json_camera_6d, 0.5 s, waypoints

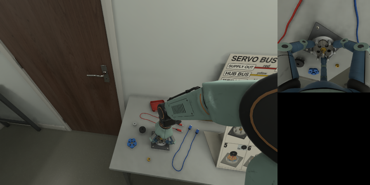R 127 261 611, 2 75 67, -11 66 -74, 53, tips 0 -35 136, 30 17 135, -30 17 136. Base. Camera 625, 0 -75 -66
{"arm": {"position": [0.127, 0.261, 0.611], "rotation": [0.993, 0.064, -0.095, -0.114, 0.664, -0.739], "gripper": 0.053, "thumb": [0.000, -0.035, 0.136], "index": [0.030, 0.017, 0.135], "middle": [-0.030, 0.017, 0.136]}, "base": [0.000, 0.000, 0.000]}

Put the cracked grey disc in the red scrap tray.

{"arm": {"position": [0.128, 0.266, 0.615], "rotation": [0.993, 0.062, -0.096, -0.113, 0.664, -0.739], "gripper": 0.034, "thumb": [0.000, -0.030, 0.135], "index": [0.022, 0.012, 0.131], "middle": [-0.022, 0.013, 0.131]}, "base": [0.001, 0.000, -0.001]}
